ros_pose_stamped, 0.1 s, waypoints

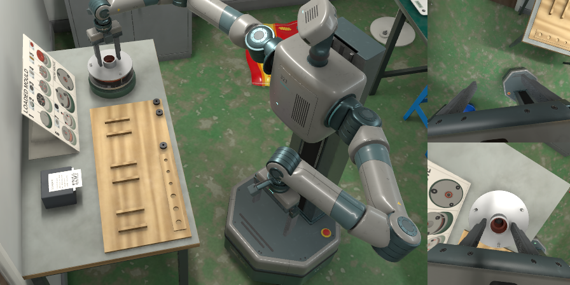R 458 -729 136, 0 0 -100, -100 9 0, 71. L 470 281 293, 0 0 -100, 0 -100 0, 128. Base. Camera 1098 757 1608, -39 -47 -79, -80 60 3
right_pose: {position: {x: 0.4578, y: -0.7290, z: 0.1357}, orientation: {x: -0.673, y: 0.739, z: 0.001, w: 0.000}}
right_gripper: {position: 0.0706}
left_pose: {position: {x: 0.4703, y: 0.2810, z: 0.2934}, orientation: {x: -1.000, y: 0.000, z: 0.001, w: 0.002}}
left_gripper: {position: 0.1280}
base: {forward: 0.0000, left: 0.0000, turn_left: 0.000}

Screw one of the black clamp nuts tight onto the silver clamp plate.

right_pose: {position: {x: 0.4539, y: -0.7010, z: 0.1757}, orientation: {x: -0.677, y: 0.736, z: 0.001, w: 0.003}}
left_pose: {position: {x: 0.4697, y: 0.2824, z: 0.2937}, orientation: {x: -1.000, y: 0.000, z: 0.000, w: 0.001}}
base: {forward: 0.0002, left: 0.0004, turn_left: 0.000}
